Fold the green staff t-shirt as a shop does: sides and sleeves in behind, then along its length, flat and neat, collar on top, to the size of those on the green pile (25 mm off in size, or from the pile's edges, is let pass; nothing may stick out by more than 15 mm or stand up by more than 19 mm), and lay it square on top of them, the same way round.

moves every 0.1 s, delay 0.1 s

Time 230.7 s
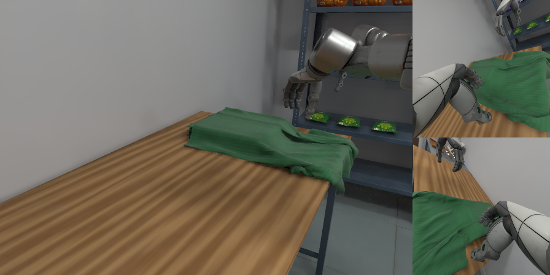C522 R616567554486599498403486482068t512509634i525593635m507593635r489594631e731548568 L569567475497599513523514404068t512491634i525407635m507407635r488406631e580514355

B536500500
B542500500
B547500501
B551500501
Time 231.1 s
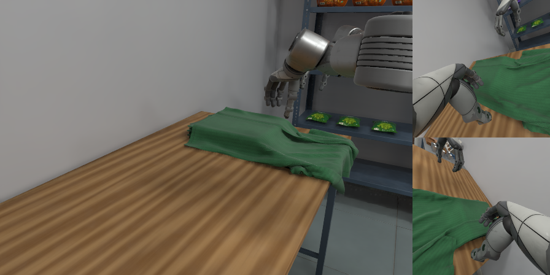C522 R603567563486599498403486482068t512509634i525593635m507593635r489594631e719548576 L555567485497599513523513404068t512491634i525407635m507407635r488406631e568515364

B553500500
B554500500
B552500500
B549500500
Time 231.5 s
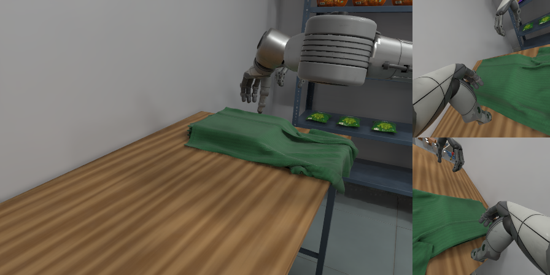C522 R584567576486599498403486481068t512509634i525593635m507593635r489594631e701548588 L537567497497599513523513404068t512491634i525407635m507407635r488406631e551514376

B545500500
B539500501
B532500501
B524500500
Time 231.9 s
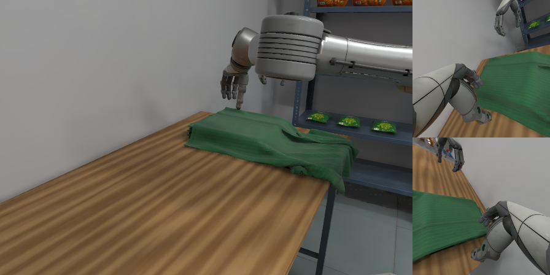C522 R569567586486599497403486481068t512509634i525593635m507593635r489594631e686548599 L522567507497599513523513404068t512491634i525407635m507407635r488406631e535514386

B515500500
hold
hold
hold
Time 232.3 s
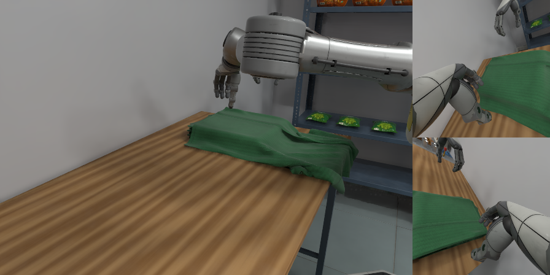C522 R565567589486599497403486481068t512509634i525593635m507593635r489594631e680548603 L518567510497599513523513404068t512491634i525407635m507407635r488406631e530514390

R497500500500501500500 L497501502500501500500
R491503502500502499500 L492505505t500499500i500501500m500501500r500501500
R486504503500504499500 L487506508500503500500t500496500i500503500
R483503503500506499500t500501500i500499500m500499500r500499500 L485507508500504500500t500499500i500502500
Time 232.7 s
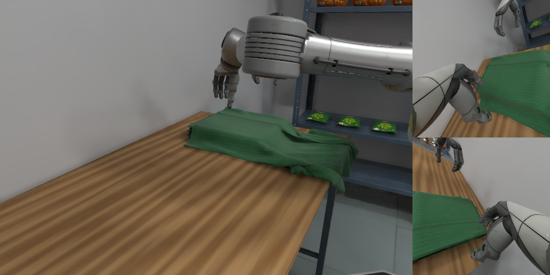C522 R563568589487599498402487483068t512509634i525593635m507593635r489594631e678548603 L516568511497599513522513403067t512491634i525408635m507407635r488406631e529515391

R481503502501507499500t500504500i499497500 L482509510499504500500t500498500i500502500m500501500r500502500
R480506502501508499500t500501500i500498500r500498500 L481511511499505500500m500502500
R479508503501508499500t500502500i500497500m500499500 L480513512500505500500t500497500i500502500m500501500r500502500
R479509504500509499500t500507500i500495500m500497500r500498500 L480514511500505501500t500492500i500505500m500502500r500502500
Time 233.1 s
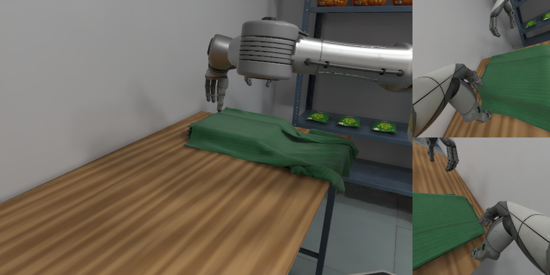C522 R555570590489599499401489494064t512511634i525591635m507592635r489592631e670549601 L508573516499599512515512402063t512489634i525410635m507409635r488408631e528516397

R479508503500509499500t500500499i500499500m499500500 L481514511500505501500t500500499i500501500m500501500
R480508503501509499500t500505500i500497500m500498500r500498500 L483515510500505500500t500495500i500503500m500503500r500502500
R481509503501509499500t500498500i500502500 L484516510499504500500t500503500i500499500m500502500
R482511502501509499500i500501500m500498500 L484516509499504501500t500501500
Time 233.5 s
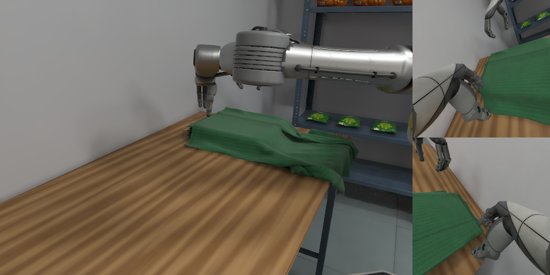C522 R546574592491600500401491506058t513515634i525587635m506590635r489590631e661551599 L500580521500599512507512401056t513484634i525413635m506411635r489410631e526521405

R483511502500509499500 L485516509500504501500i500499500m500501500r500501500e498512523
R483510502500509499500t500499500i500499500m500499500r500499500 L485517509500504501500m500501500r500501500
R483511502500509499500 L486517509499505501500t500499500i500501500m500501500r500501500
R483512502501510499500t500501500m500499500r500498500 L486518509499505501500m500501500r500502500
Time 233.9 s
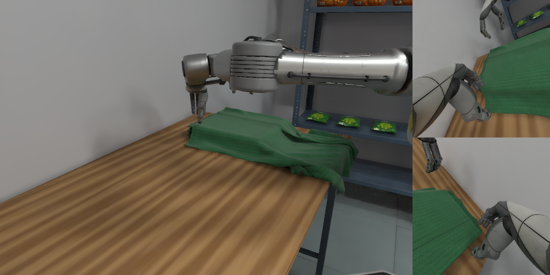C522 R538579594494600501402494519059t512513634i525588635m506589635r489589631e653554595 L493587525500599511501511401057t513486634i525412635m506412635r489412631e526526413

R483513502501511499500t500505500i500498500m500499500r500499500 L486520509499505500500t500495500i500503500m500501500
R483513502500511499500t500501500i500499500m500499500r500499500 L487522509500505500500t500499500i500501500m500501500
R484514503500510500500t500503500i500498500m500499500 L488523508500504501500t500496500i500502500m500502500
R486516502500510500500t500499500i500500501 L490523507499504501500t500501500i500499500m500501500
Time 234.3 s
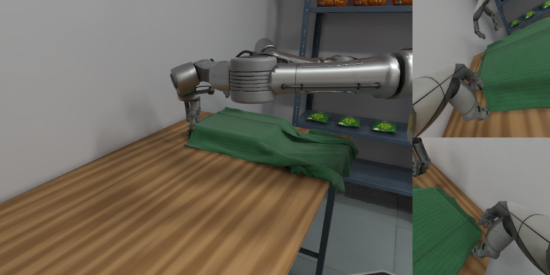C522 R531585595496600501406496534056t513516634i525587635m506588635r489588631e645556590 L487596529501599510493510401053t513483634i525414635m506413635r489413631e526534423

R490517501500510500500 L493524505499503501500
R493517500500510500500i500501500 L496523504500502500500i500499500
R497517500501508500500 L498522502500501501500
R500516499501506500500 L500519500e504511513
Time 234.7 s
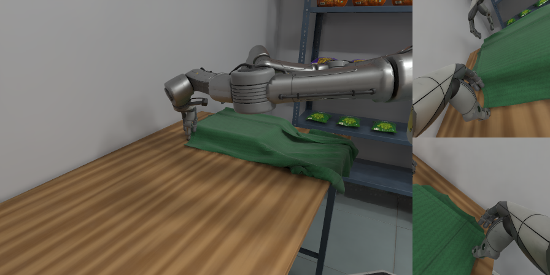C522 R526593596497600501412497547056t513515634i525587636m506587635r489588631e639559586 L484606531502600509489509401053t513484634i525414635m506414635r489413631e528542431

R501513500501504500500 L501514499
R501508499500503500500 L502508499
R501504499 L502505499500500500500
hold
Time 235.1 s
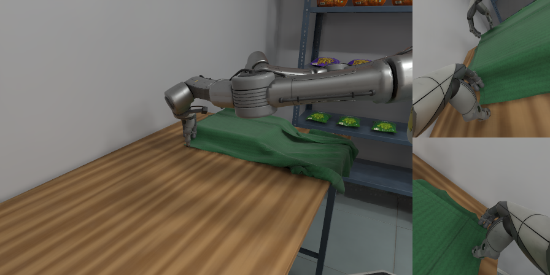C522 R526598596497600502415497552056t513515634i525587635m506587635r489588631e638562584 L484612531501600509489509401054t513484634i525414635m506414635r489413631e529545433

hold
L502498500
hold
hold
hold
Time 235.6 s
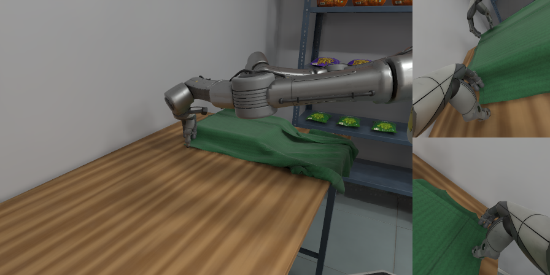C522 R526598596497600502415497552056t513515634i525587635m506587635r489588631e638563584 L484613531501600509489509401054t513484634i525414635m506414635r489413631e529545434

R501498500 L502498500
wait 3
R501500500
L502500499
R501501499 L502501499499500500500
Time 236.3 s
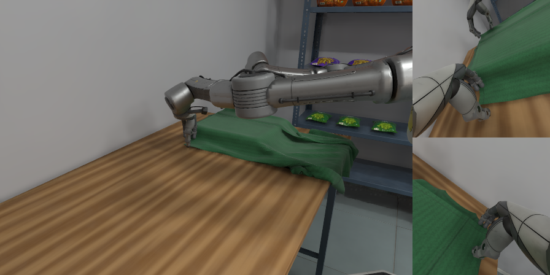C522 R526598596497600502415497552056t513515634i525587635m506587635r489588631e638562584 L484612532501600509489509401054t513484634i525414635m506414635r489413631e529545434

R501502499 L502503499
R501503500 L502503499498501500500
R501503500500500499500 L503504498
R501503500 L503503499498501501500
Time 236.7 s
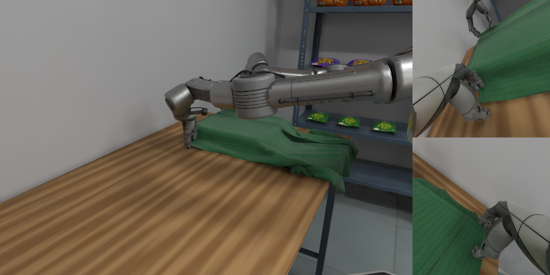C522 R526599596497600502415497552056t513515634i525587635m506587635r489588631e638563584 L484614531501600507488507401054t513484634i525414635m506414635r489413631e530546435

R501502499 L503504498
R501502499499500500500 L503503499
R501502500 L503503499499500500500
R501502500 L502502499
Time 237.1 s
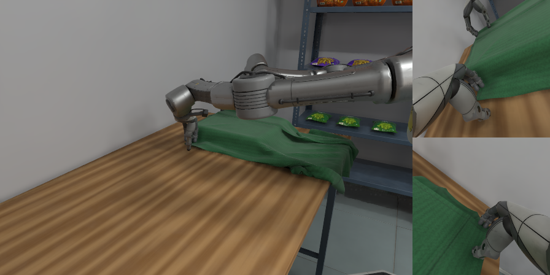C522 R526600596498600501415498552056t513515634i525587635m506587635r489588631e638563583 L485616531501600505488505401054t513484634i525414635m506414635r489413631e530546435

L502502499499500500500i500501500
hold
Lt500501500
hold
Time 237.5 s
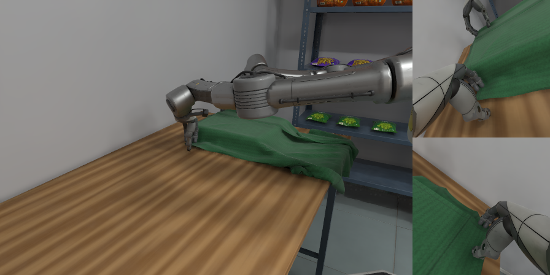C522 R526601596498600501415498552056t513515634i525587635m506587635r489588631e638563583 L485616531501600504487504401053t513484634i525414635m506414635r489413631e530546436

hold
R499503500498500496500t500502500i500499500m500499500r500497500 L502501500t500500501r500503500
R499505501497500494500t500509500i500495500m500498500r500494500 Lt500495500i500503500m500501500r500506500
R499505500497500495500t501516498i499492499m500496499 L502501501t501489499i499506500m500503500
Rt501519497i499489499m500494500r500496500 Lt501487498i499506499m500504499
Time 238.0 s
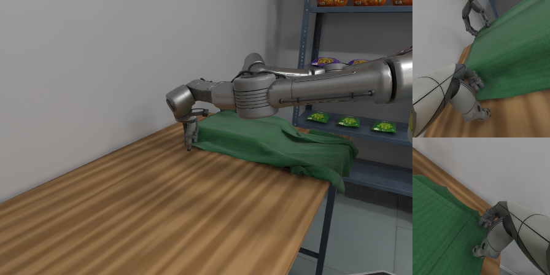C522 R526601596503600499414503552050t513519634i525585635m506586634r489584631e635562582 L485616531501600504487504401052t513483634i525415635m506415635r489417631e530546437

Rt501516497i499488499m500493500r500495500 L502501502t501483497i499509499m500506499r500503500
Rt500510498i500489499m500493500r500495500 L502501501t500490498i500508499m500506499r500505500
R503504499t499505499i500491499m500493500r500494500 L502500501t500491498i500509499m500506499r500505500
Rt499501500r500494500 L502500501t500491499i500509499m500506500r500505500
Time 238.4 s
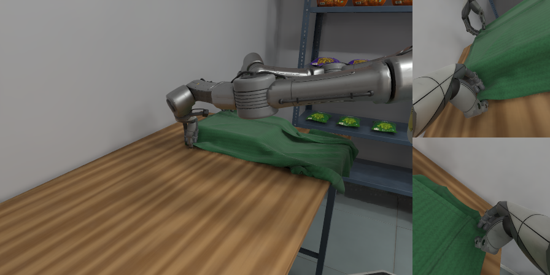C522 R525601596503600498414504552024t517537631i524575635m506579634r489578631e634561582 L485617532501600504487504401027t516466632i524424634m506422634r489422631e531547438

Rt498498501i500497500m500496501r500495500 Lt500492499m500505500r500504500
Rt499499501i500497500m500497501r500496500 L502500501t499493499i500506499m500505500r500505500
Rt499499501 Lt499497500i500505500m500504500r500505500
Rt499501500i500496500m500496501r500497500 L502499501t499500500m500503500r500505500
